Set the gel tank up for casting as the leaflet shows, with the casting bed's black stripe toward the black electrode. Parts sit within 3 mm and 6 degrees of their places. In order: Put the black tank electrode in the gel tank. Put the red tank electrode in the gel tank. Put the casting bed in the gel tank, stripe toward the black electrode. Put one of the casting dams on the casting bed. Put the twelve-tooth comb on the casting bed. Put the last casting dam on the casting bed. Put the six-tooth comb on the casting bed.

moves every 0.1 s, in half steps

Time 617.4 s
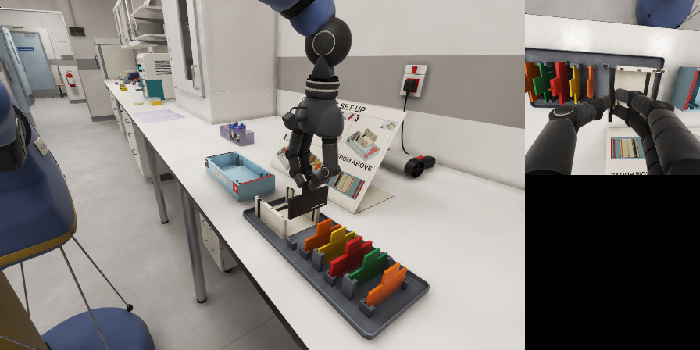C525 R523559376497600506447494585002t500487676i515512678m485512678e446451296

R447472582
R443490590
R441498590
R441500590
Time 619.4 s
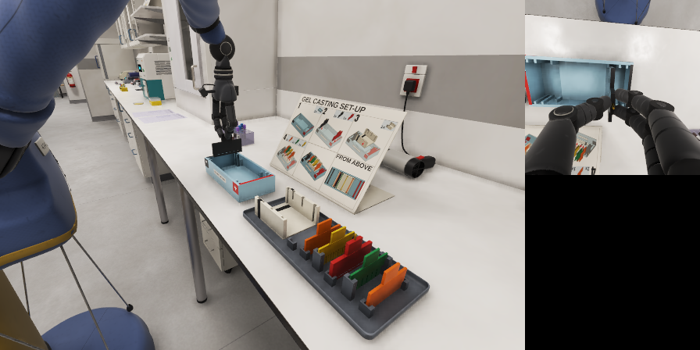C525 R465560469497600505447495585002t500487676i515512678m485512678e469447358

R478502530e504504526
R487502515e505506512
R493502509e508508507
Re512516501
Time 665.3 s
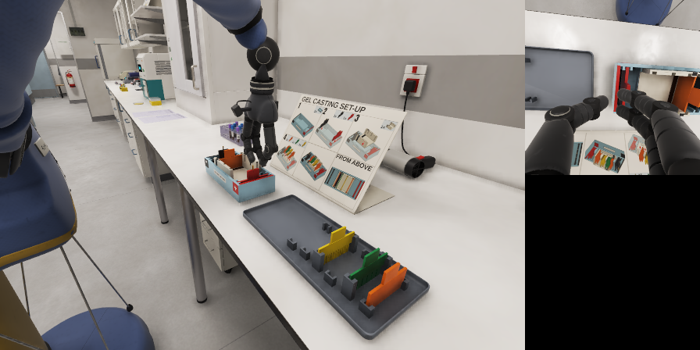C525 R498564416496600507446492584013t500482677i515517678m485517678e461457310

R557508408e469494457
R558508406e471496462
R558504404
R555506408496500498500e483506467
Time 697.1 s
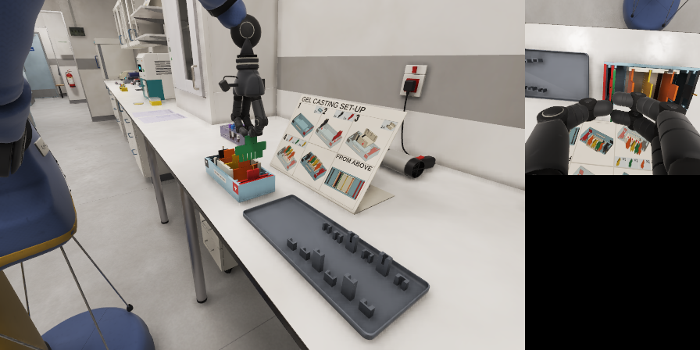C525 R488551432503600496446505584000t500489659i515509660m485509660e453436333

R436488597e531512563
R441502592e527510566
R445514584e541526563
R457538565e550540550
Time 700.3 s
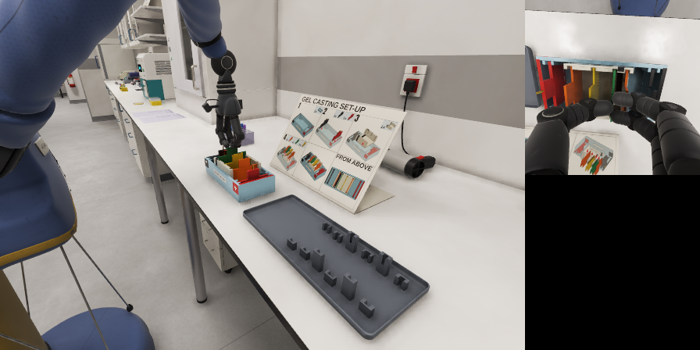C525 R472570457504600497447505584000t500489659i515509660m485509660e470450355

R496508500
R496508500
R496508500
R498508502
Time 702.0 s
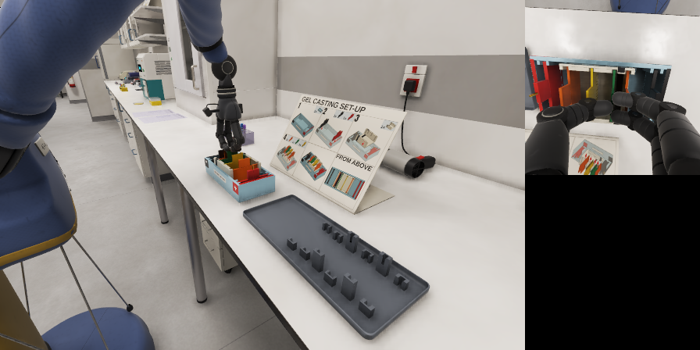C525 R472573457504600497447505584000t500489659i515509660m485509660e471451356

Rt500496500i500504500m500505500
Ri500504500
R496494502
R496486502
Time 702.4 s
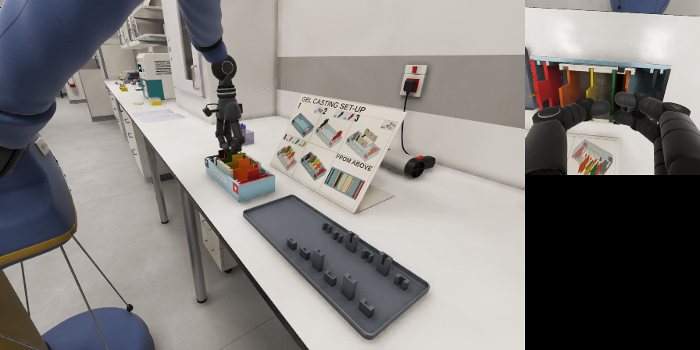C525 R472573457504600497447505584006t500485659i515513660m485513660e471451356

R498476500t500497500i500504500m500504500
R498462500t500491500i500509500m500509500
R496450500t500497500i500503500m500503500
R490438497t500491501i500509500m500509500
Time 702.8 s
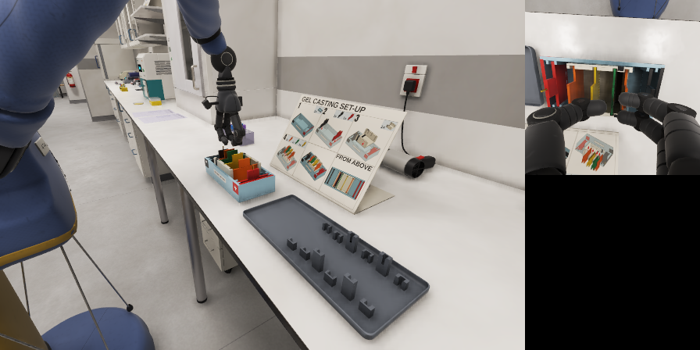C525 R472566457504600497447505584018t500479659i515519660m485519660e468447354

R485430493t500498500i500503500m500503500e479478482
R475428486t500489502i500511500m500511500
R465436481t500486502i500516505m500516505
R464448479t500486504
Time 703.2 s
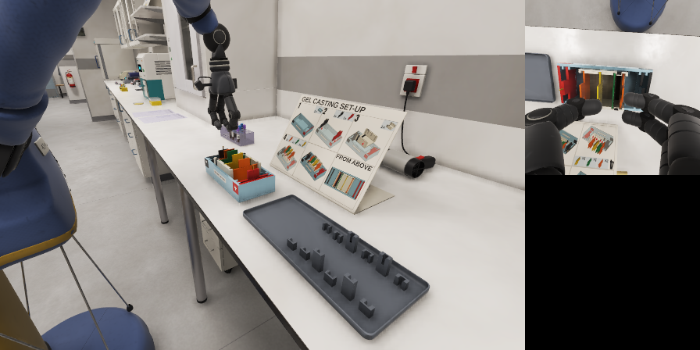C525 R468552454505600497447505584037t500470660i515529661m485529661e462441349

R463460481
R471474486
R479482490t500499501
R488490495
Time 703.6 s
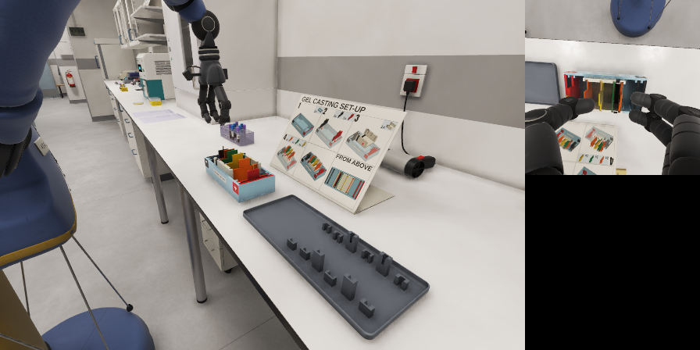C525 R462546451505600497447505584054t500461663i515538665m485538665e459438345

R494494498
hold
hold
hold
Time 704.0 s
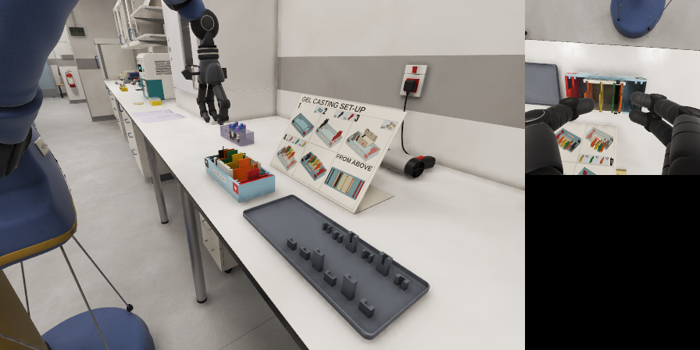C525 R462545450504600497447505584054t500461664i515538665m485538665e458438345

hold
hold
hold
hold
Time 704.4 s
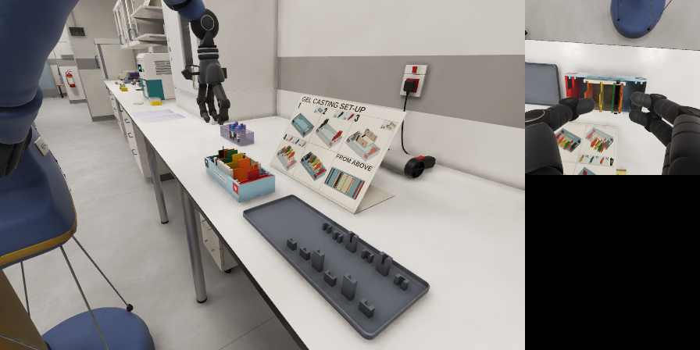C525 R462545450504600497447505584054t500461664i515538665m485538665e458438345

done
